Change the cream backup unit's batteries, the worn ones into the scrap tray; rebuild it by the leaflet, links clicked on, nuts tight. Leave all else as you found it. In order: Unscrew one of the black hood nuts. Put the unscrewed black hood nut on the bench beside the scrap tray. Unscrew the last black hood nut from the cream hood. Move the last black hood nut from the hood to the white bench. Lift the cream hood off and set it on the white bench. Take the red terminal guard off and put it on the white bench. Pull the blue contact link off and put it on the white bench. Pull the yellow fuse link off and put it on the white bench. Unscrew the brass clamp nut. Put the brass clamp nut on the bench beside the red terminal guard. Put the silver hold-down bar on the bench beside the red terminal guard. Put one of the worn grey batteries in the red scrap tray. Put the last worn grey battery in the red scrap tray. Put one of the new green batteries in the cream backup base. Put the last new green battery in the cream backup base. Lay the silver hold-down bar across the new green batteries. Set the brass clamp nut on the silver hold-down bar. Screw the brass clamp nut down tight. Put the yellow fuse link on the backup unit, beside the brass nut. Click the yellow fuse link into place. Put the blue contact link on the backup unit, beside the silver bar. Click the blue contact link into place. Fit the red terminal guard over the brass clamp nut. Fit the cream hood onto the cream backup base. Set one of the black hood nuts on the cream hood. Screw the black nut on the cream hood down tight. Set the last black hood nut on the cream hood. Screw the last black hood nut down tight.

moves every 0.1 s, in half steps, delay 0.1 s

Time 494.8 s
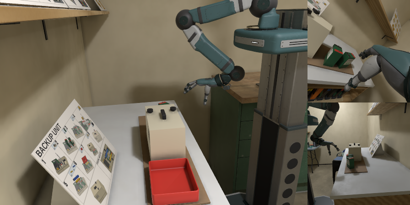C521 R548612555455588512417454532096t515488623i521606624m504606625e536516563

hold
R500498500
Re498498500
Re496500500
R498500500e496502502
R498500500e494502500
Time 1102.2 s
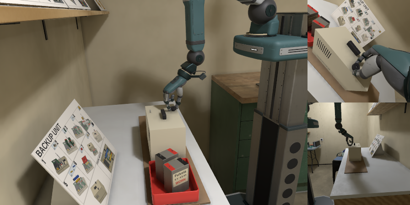C521 R516604503500600502405501469009t513530624i518564626m507545570e547463516

Rt502498500i499501500
Rt501495500i499504500
Rt499495500
Rt494497500i505502500
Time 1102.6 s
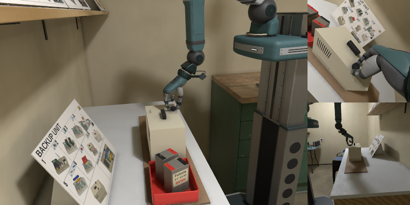C521 R516604503500600502405501469012t517528625i515567626m507545570e547463516

Rt487501500i511499500
Rt484505500i514495500
Rt488508499i511493499
Rt496509499i504491499
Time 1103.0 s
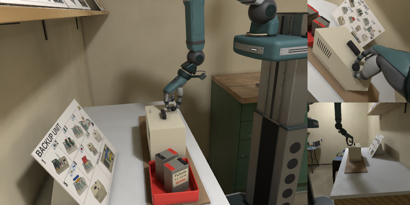C521 R516604503500600502405501469014t505527625i525567626m507545570e547463516

Rt505511499i497489498
Rt510513499i494487497
Rt511507499i494490497
hold
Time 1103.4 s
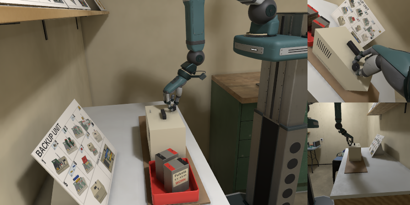C521 R516604503500600502405501469000t503536624i529559625m507545570e547463516

Rt510506498i494491496
Rt511507498i494491496
Rt511508497i493490496
Rt512509497i493490496
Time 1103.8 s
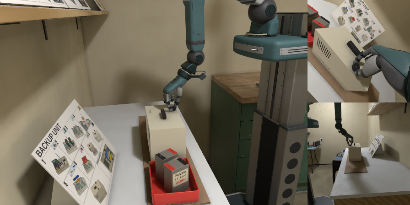C521 R516604503500600502405501469004t506534624i526561626m507545570e547463516

Rt512511497i494489496
Rt510512496i495488496
Rt509513496i498487496
Rt504499500i498500500
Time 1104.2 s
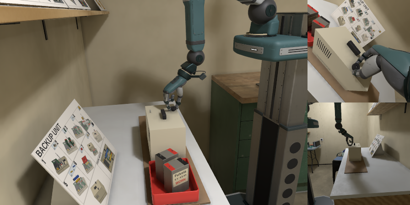C521 R516604503500600502405501469009t514530625i517564626m507545570e547463516

Rt502496500i499503500
Rt501495500i499504500
Rt497496499i502503499
Rt490499500i509500500
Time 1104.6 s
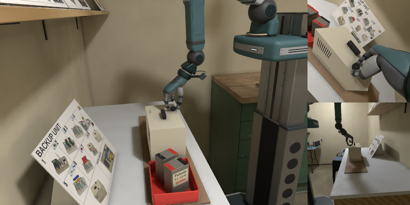C521 R516604503500600502405501469014t517527625i515567626m507545570e547463516

Rt485504500i514496500
Rt485507500i514493500
Rt492509499i507492499
Rt502511499i499490498
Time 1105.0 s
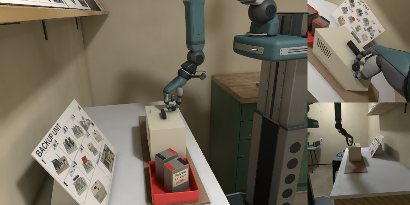C521 R516604503500600502405501469011t503528625i529564626m507545570e547463516

Rt509513499i494488497
Rt510512498i493487496
Rt510507499i494490497
Rt510507499i494490497
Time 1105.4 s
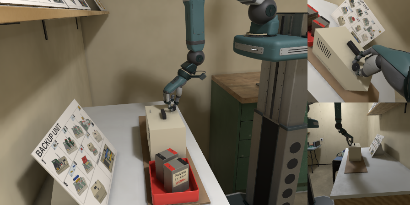C521 R516604503500600502405501469001t503536624i529559626m507545570e547463516

Rt511507498i493490496
Rt512508498i493490496
Rt512509497i493490496
Rt512511496i494489495
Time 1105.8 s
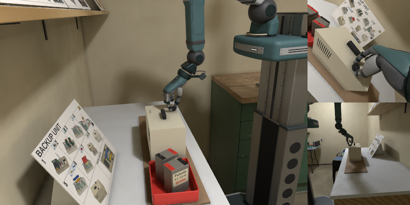C521 R516604503500600502405501469005t506533624i524562626m507545570e547463516

Rt512512496i495488496
hold
Rt508514496
Rt503497500i498501500
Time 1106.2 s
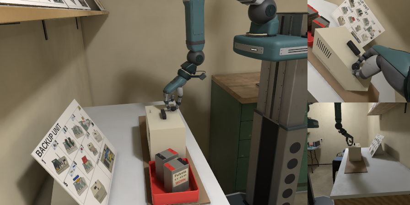C521 R516604503500600502405501469010t514530624i516565626m507545570e547463516

Rt502495500i499504500
Rt500495499i500503499
Rt494498499i506501499
Rt487502500i512498500
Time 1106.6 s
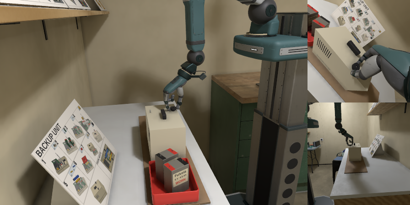C521 R516604503500600502405501469015t517526624i515568626m507545570e547463516

Rt485506500i515494500
Rt489508500i510493500
Rt498509500i502491499
Rt506512499i495488497
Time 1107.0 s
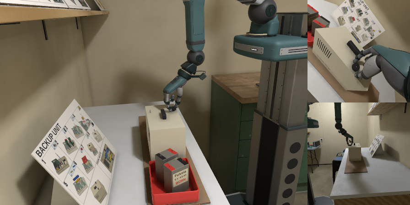C521 R516604503500600502405501469009t501530624i530563626m507545570e547463516

Rt510513498i493487496
Rt510507499i494490497
Rt511507499
Ri494490496
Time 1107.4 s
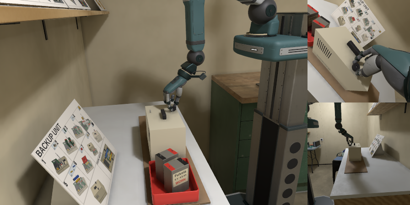C521 R516604503500600502405501469002t503536624i528560626m507545570e547463516

Rt511508498i494490496
Rt511509497i493489496
Rt511510496i493489496
Rt511511496i494488496
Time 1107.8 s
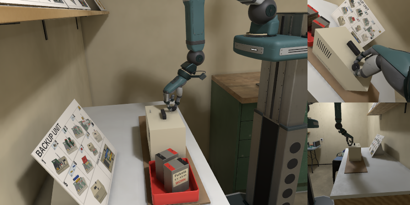C521 R516604503500600502405501469006t508532625i524563626m507545570e547463516

Rt509513496
Rt508513496
Rt502499500i498501500
Rt502495500i499504500
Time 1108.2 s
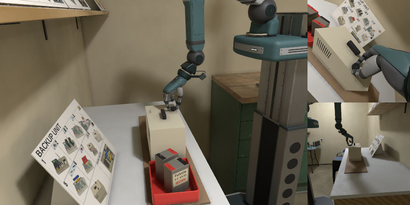C521 R516604503500600502405501469009t516530625i516564626m507545570e547463516

Rt501495500i499504500
Rt496496499i503502499
Rt489500499i510499499
Rt484505500i514496500
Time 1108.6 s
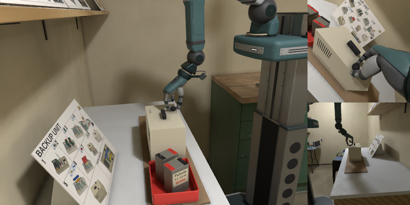C521 R516604503500600502405501469016t516526624i516568626m507545570e547463516

Rt486507500i513494500
Rt494509500i505492500
Rt504511499i498489498
Rt509513499i493487497
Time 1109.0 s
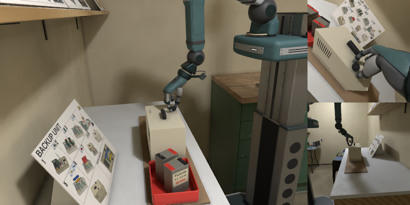C521 R516604503500600502405501469007t500532624i531562626m507545570e547463516

Rt511508499
hold
Rt510507498i494491496
Rt511507498
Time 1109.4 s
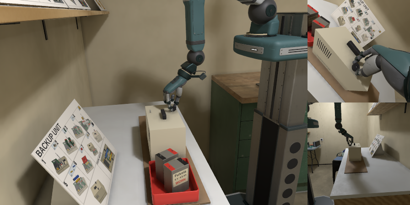C521 R516604503500600502405501469001t504536624i528559626m507545570e547463516

Rt511508497i493490495
Rt512509497i494490496
Rt512510496i494489496
Ri495488496
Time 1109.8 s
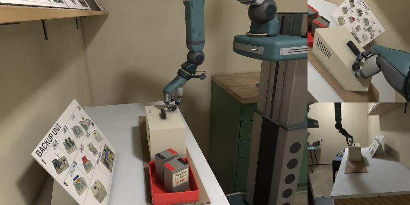C521 R516604503500600502405501469007t509532624i522563626m507545570e547463516

Rt509513496
Rt504499500i498500500
Rt502497500i499503500
Rt502495500i499504500
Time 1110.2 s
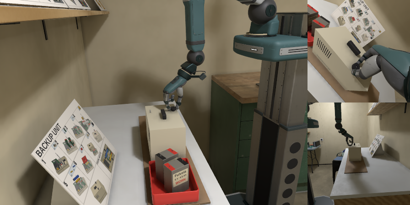C521 R516604503500600502405501469010t516530624i515565626m507545570e547463516

Rt498496500i501503500
Rt491499500i507501500
Rt485503500i513497500
Rt485507500i514493500
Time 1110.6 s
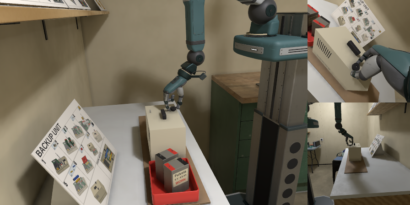C521 R516604503500600502405501469016t514525624i517568626m507545570e547463516

Rt491508499i509492499
Rt501510499i501491498
Rt508512499i495488497
Rt510513499i493487497
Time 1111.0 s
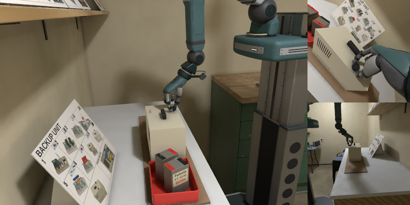C521 R516604503500600502405501469004t501534624i531560625m507545570e547463516

Rt510507499i494490497
Rt510507499i494490497
Rt511507498i494490496
Rt511508498i493490496
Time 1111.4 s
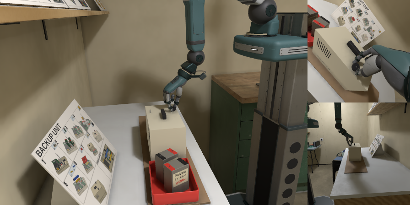C521 R516604503500600502405501469002t504535624i528560626m507545570e547463516

Rt512509497i493490496
Rt512510496i493489495
Rt512511496i494488495
Rt511513496
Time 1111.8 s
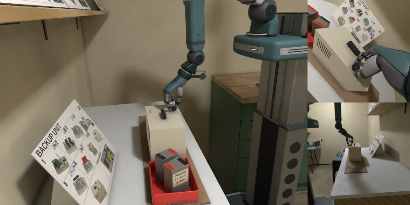C521 R516604503500600502405501469008t509531624i521563626m507545570e547463516

Ri499486496
Rt504510497i501489497
Rt502502499i500497499
Rt502495500i499504500
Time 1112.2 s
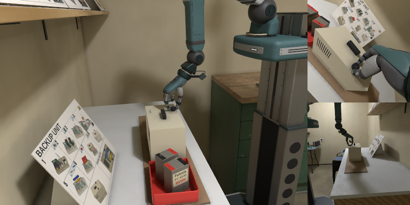C521 R516604503500600502405501469010t515530624i515565626m507545570e547463516

hold
hold
Rt500498500
Rt499499500i501500500
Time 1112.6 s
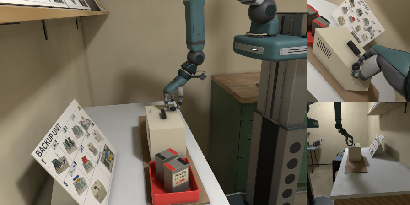C521 R516604503500600502405501469016t517525624i515569626m507545570e547463516

Rt500501500i500499500
Rt499500500i500500499m500500502
Rt499500500m499500502
Rt498499500i500501500m499500502
Rt499505500i500496500m499499503
Rm500499503
Ri500495500
Rt500501500i500499500
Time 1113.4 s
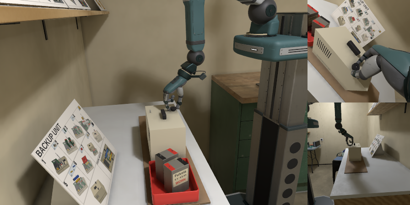C521 R516604503500600502405501469012t515528624i515567625m506544573e547463516

Rt500504499i501495499m500500499
Rt501509497i502491497m500500497
Rt501511497i502488497
Rt501511497m500500497
Rt501511497i501488497m500500497
Rm500500497
Rt501508498i501492498m500500497
